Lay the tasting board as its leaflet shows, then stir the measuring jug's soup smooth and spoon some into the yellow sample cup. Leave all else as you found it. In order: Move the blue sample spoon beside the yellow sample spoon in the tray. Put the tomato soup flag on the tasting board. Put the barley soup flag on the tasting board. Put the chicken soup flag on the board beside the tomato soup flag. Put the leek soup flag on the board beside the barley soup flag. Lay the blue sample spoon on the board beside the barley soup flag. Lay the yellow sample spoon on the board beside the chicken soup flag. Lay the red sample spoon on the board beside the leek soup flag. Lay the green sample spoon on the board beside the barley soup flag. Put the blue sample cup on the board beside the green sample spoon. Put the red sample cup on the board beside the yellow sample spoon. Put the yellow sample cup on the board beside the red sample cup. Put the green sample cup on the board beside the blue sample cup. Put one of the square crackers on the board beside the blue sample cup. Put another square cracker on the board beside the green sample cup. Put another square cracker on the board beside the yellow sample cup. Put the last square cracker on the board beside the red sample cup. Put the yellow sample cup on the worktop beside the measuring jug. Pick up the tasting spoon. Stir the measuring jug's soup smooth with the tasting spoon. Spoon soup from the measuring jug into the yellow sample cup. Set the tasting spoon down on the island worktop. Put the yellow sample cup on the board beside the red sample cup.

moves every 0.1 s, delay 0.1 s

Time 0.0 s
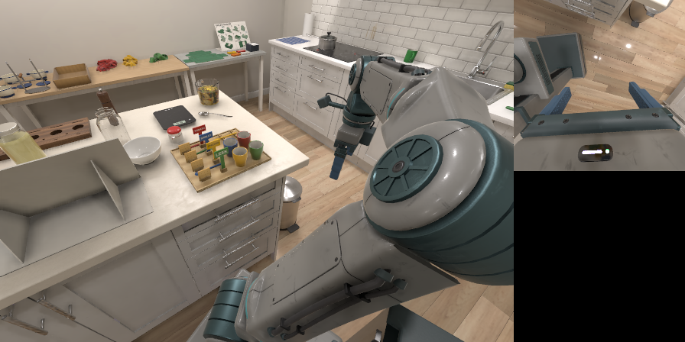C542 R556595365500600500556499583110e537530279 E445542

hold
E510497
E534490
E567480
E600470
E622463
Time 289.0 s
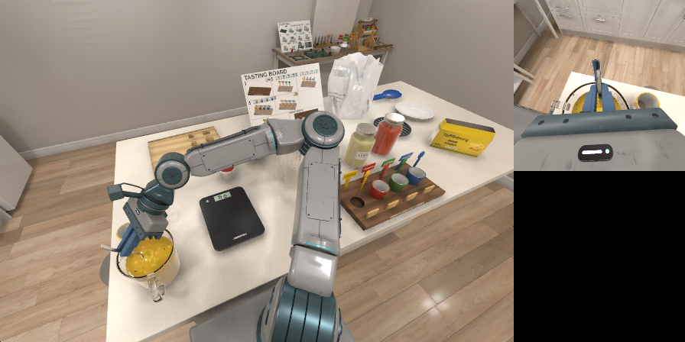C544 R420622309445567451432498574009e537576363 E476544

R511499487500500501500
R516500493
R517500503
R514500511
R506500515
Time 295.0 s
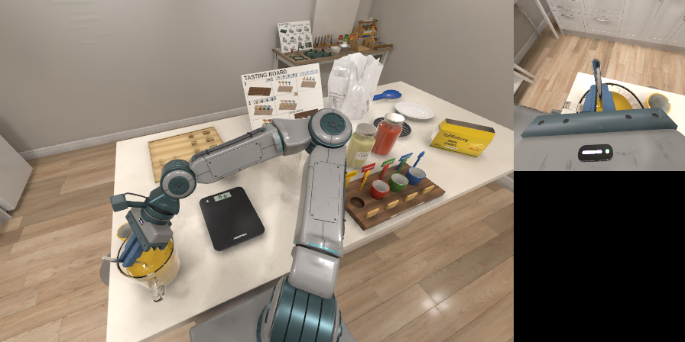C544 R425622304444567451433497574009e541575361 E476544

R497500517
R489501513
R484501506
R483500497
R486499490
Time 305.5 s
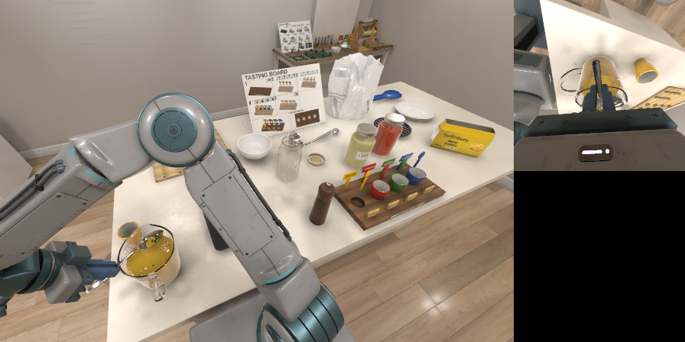C544 R418626302533587538427498569009e471545319 E476544

R487496501500499501500
R479499510500497501500
R467500521500495500500
R456500528500492500500
R458504527500490500500e478523505
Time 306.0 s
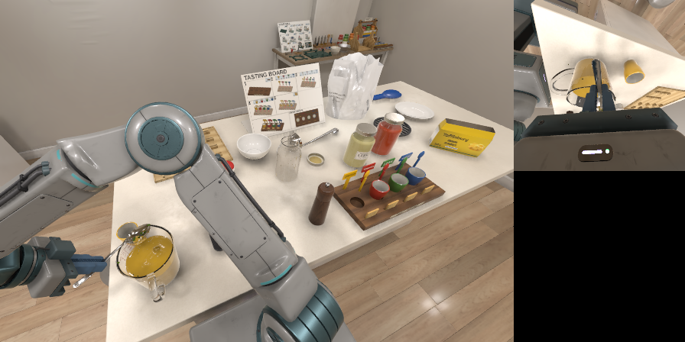C544 R408624305532586539425498566009e465549319 E476544

R467508522501490500500
R484521510501490501500
R501535499501490501500
R502536499500492500500
R493527505499496500500e492515508
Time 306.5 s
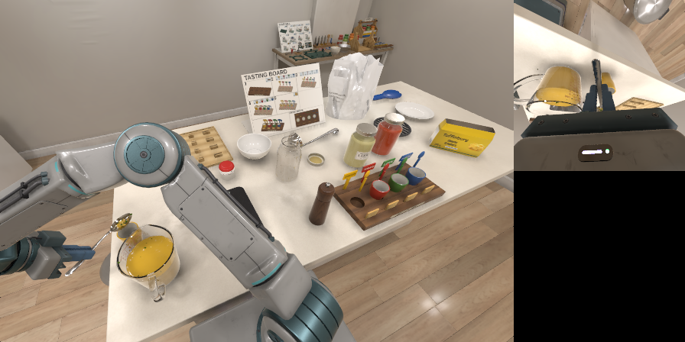C544 R395634313524586545414498551009e458557321 E476544

R489510503493498504500e502508513
R492493498486499509500
R496482496481500511500
R497480498480500511500
R498481500480500511500
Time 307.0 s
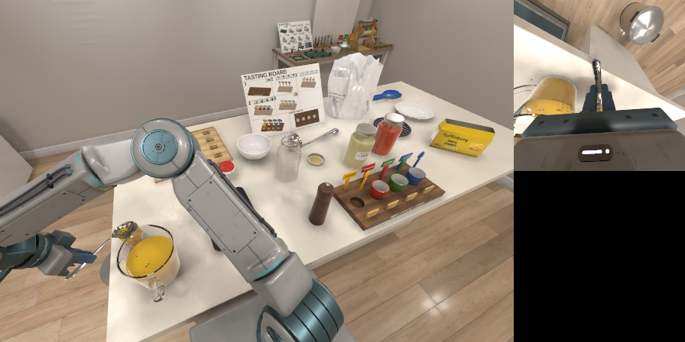C544 R391637313513595529412498548009e462559329 E476544

R501481502480500511500e533500529
R502482505480500511500e533506531
R503484507480500511500e534509530
R505484508481500511500e534513530
R506484509481501511500e534517530
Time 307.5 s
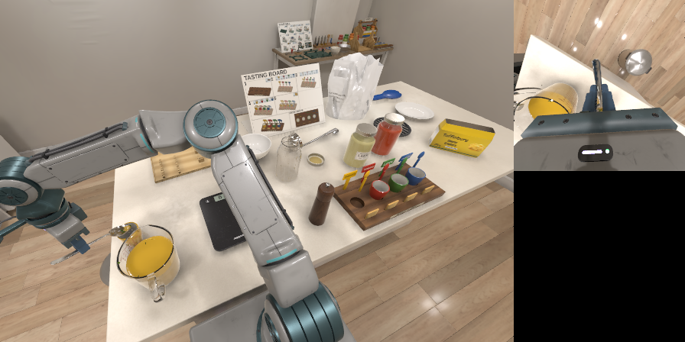C544 R391627315493599492412498548009e480560344 E476544

R507486512480501511500
R508487514480500511500
R508488515480500511500
R509490515481500511500
R506494511487500507500
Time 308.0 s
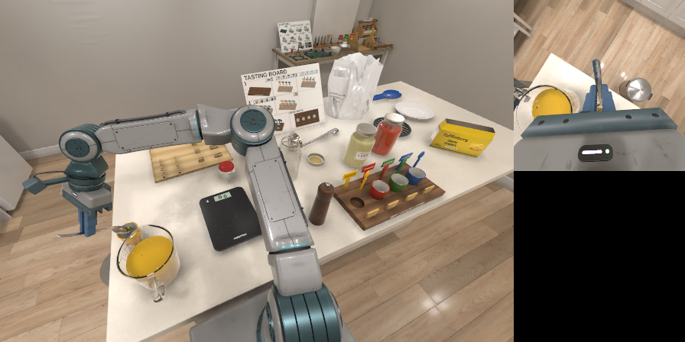C544 R395619321473587458413498550009e498572360 E476544

R503497505
hold
R500500499500500500500
hold
R500500500
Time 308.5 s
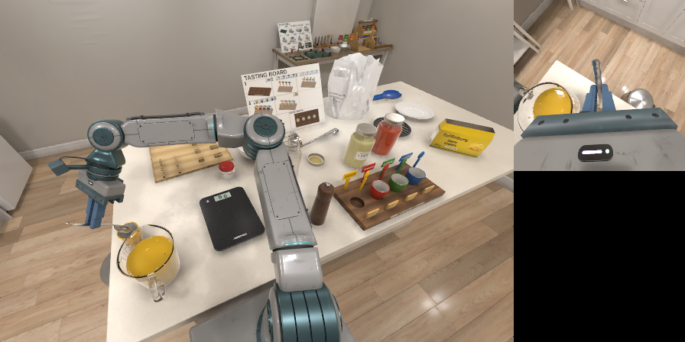C544 R397617324468579448413498550009e503578364 E476544

hold
hold
hold
hold
R497504495505500497500
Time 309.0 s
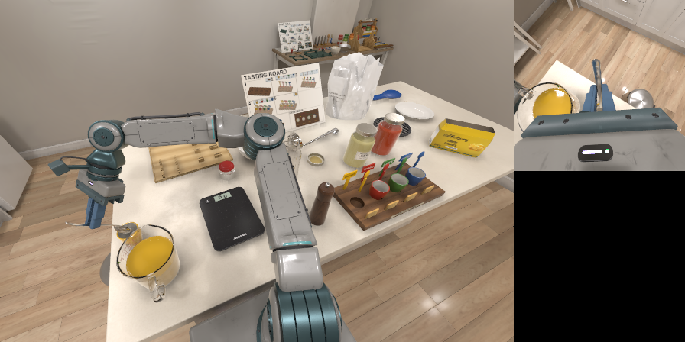C544 R397617324468579448413498550009e503578364 E476544

R494508489511500494500
R492511484516499491500
R491514484519499488500
R492516486522500487500e462472469
R493517487524500487500
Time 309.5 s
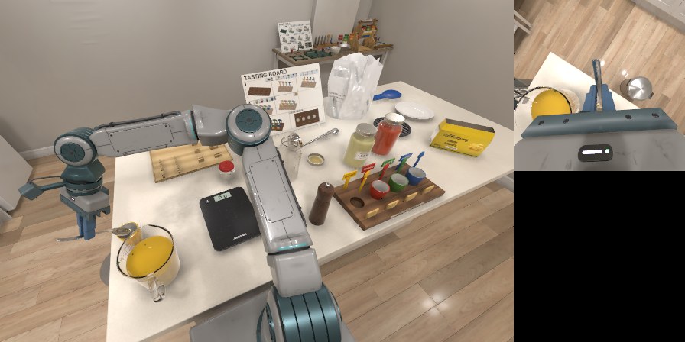C544 R394622319480592466413499549009e492567355 E476544

R495518490524500487500
R496519493524500488500
R497518496523500488500
R499515498522500488500
R502504498518502490500
